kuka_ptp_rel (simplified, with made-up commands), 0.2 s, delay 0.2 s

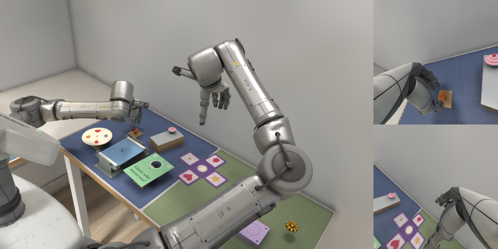R joints 98 54 -56 85 -105 93 -129, 664 -117 1091, 0 0 -100, 100 0 0, 104, tips 9 -10 133, 25 112 135, 7 113 135, -11 113 131. L joints 65 52 -55 110 46 -100 87, 702 228 876, -1 0 -100, -90 -44 1, 34, tips 14 -25 135, 26 -76 135, 7 -76 135, -11 -43 72. Torso joints 550. Base. Camera -104 -460 1614, 72 40 -57, 52 -85 7

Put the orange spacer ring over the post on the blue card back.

L: GRIP(34.3)
